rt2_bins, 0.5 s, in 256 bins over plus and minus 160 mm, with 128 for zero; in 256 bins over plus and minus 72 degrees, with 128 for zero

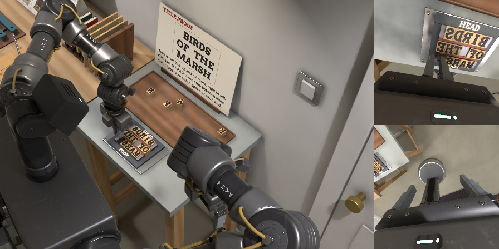R 343 -177 1259, 0 0 -100, 0 -100 0, 110. L 362 370 901, 0 0 -100, 22 -98 0, 13. Camera -18 -676 2347, 33 52 -79, 86 -51 1

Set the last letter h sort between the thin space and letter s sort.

0 128 128 128 128 128 128 0 207 138 136 128 128 87 178
